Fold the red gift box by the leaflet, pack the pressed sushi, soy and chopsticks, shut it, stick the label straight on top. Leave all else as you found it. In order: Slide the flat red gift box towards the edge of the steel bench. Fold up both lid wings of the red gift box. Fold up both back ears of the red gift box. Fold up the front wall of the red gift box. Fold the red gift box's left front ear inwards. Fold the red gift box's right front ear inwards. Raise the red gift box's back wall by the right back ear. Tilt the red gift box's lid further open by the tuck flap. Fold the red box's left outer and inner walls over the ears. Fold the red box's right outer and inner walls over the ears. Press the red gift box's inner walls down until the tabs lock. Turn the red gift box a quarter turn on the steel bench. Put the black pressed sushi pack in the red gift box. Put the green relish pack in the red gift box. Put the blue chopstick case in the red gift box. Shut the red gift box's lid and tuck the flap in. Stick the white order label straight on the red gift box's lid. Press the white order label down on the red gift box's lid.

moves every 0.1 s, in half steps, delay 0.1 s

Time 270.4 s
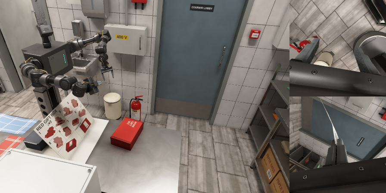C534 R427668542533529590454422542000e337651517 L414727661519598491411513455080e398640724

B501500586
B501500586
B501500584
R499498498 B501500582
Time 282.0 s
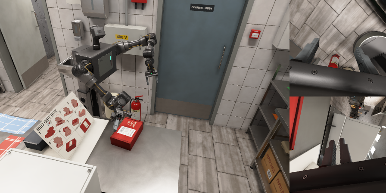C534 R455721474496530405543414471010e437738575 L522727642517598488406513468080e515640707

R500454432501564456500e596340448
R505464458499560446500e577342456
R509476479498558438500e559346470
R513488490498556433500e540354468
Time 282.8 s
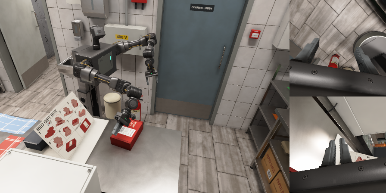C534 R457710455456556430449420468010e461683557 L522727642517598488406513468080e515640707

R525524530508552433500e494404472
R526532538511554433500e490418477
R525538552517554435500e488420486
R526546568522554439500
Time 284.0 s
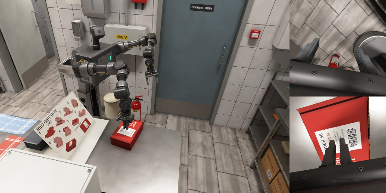C534 R471737496501600496407502537010e459648556 L522727642517598488406513468080e515640707

R500534500
R500528500500500500500
R500516500
hold
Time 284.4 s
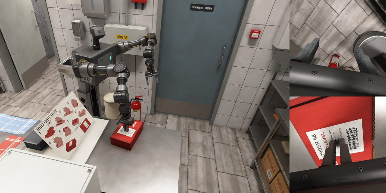C534 R472744497503600499407503538010e460652554 L522727642517598488406513468080e515640707

hold
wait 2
R499506502
R499498502
R499490502
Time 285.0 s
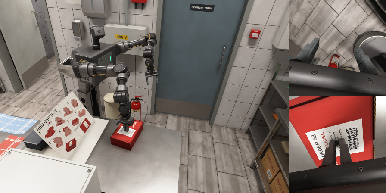C534 R472744497503600499408503538010e460653554 L522727642517598488406513468080e515640707

R500486500
R500484500500500500540
R499494502
R498502499
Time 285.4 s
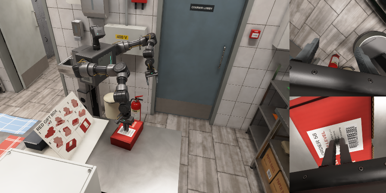C534 R472742498503600499407503538010e460651555 L522727642517598488406513468080e515640707

R498516499
R500522500
R500518500
R500506500
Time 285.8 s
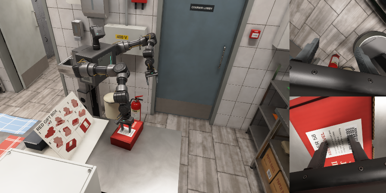C534 R472744497503600499408503538050e460653554 L522727642517598488406513468080e515640707

R500498500
R500490500
R500486500
R499486502500500500540
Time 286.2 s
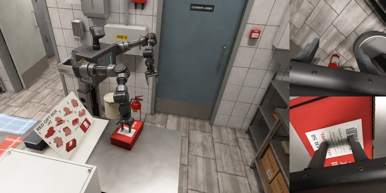C534 R472744497503600499408503538050e460652554 L522727642517598488406513468080e515640707

hold
R500502500
R501514498
R500522500
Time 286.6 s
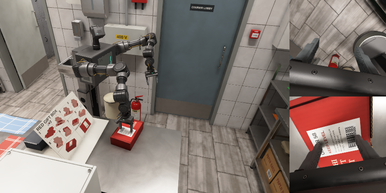C534 R471742498503600499408503538083e460651554 L522727642517598488406513468080e515640707

R500518500
R499506502
R499498502
R499486502
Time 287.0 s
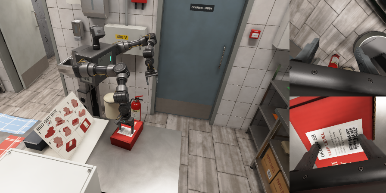C534 R472744497503600499408503538090e460653554 L522727642517598488406513468080e515640707

R500462500
R500436500
R498416503e484432508
R495406506e480422510
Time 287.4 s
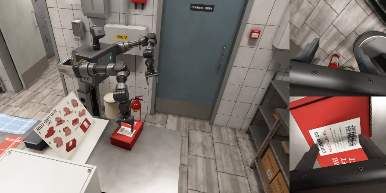C534 R472738497503600499408503538090e459649555 L522727642517598489406513468080e515640707

R491406508e477420513
R486414512e475422516
R483426515e477432520
R483442515
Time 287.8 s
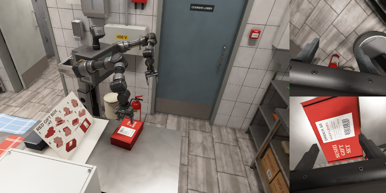C534 R470721499503600499408503538090e455634558 L522727642517598488406513468080e515640707

R490466510
R495488504
hold
hold
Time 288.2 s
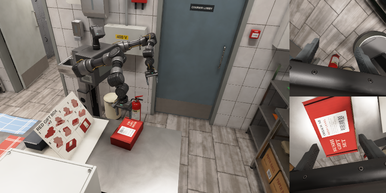C534 R468713501503600499408503538090e453627560 L522727642517598488406513468080e515640707

hold
hold
hold
hold
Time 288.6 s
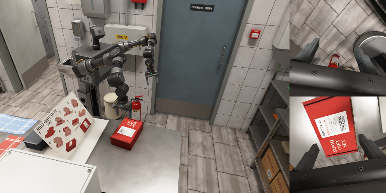C534 R468713501503600499408503538090e453627560 L522727642517598488406513468080e515640707

hold
hold
hold
hold
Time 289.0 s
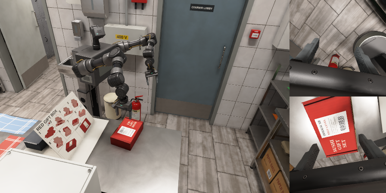C534 R468713501503600499408503538090e453627560 L522727642517598488406513468080e515640707

hold
hold
hold
hold
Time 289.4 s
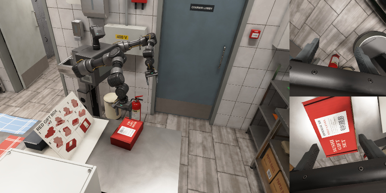C534 R468713501503600499408503538090e453627560 L522727642517598488406513468080e515640707

done
